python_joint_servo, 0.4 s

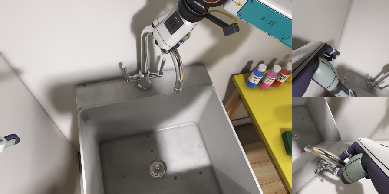R joints 88 87 -69 98 -86 83 124, 438 -511 647, 12 -46 -88, 51 79 -35, 0, tips 16 39 121, 16 67 122, 7 33 70, -8 29 64, -17 31 57. L joints 145 13 -142 97 15 8 -167, 559 -102 782, -7 -77 -63, -100 7 3, 93, tips 15 10 122, 21 -103 119, 4 -105 123, -13 -106 119, -28 -102 98. Torso joints 507. Camera 265 -99 1117, 27 -44 -86, -84 -54 0
right.servo_j([1.533, 1.523, -1.209, 1.709, -1.506, 1.445, 2.166])
right.gripper.move(0.000)
right.move_thumb(0.016, 0.039, 0.121)
right.move_index(0.016, 0.067, 0.122)
right.move_middle(0.007, 0.033, 0.070)
right.move_ring(-0.008, 0.029, 0.064)
right.move_little(-0.017, 0.031, 0.057)
left.servo_j([2.536, 0.228, -2.485, 1.699, 0.264, 0.131, -2.920])
left.gripper.move(0.093)
left.move_thumb(0.015, 0.010, 0.122)
left.move_index(0.021, -0.103, 0.119)
left.move_middle(0.004, -0.105, 0.123)
left.move_ring(-0.013, -0.106, 0.119)
left.move_little(-0.028, -0.102, 0.098)
torso.move(0.507)

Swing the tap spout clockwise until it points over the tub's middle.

right.servo_j([1.534, 1.442, -1.200, 1.770, -1.658, 1.471, 2.560])
right.move_thumb(0.018, 0.056, 0.113)
right.move_index(0.018, 0.052, 0.118)
right.move_ring(-0.008, 0.029, 0.063)
left.servo_j([2.536, 0.229, -2.485, 1.700, 0.263, 0.130, -2.921])
